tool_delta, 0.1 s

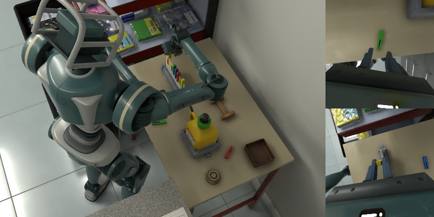R 54 1406 1163, -20 91 37, 91 3 41, 15. L -26 1522 880, 24 97 0, 13 -3 -99, 36. Base. Camera 1596, 1 86 52, 100 -1 0

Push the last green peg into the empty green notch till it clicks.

R500500500500500500485 L501501506503497498500 B500500500
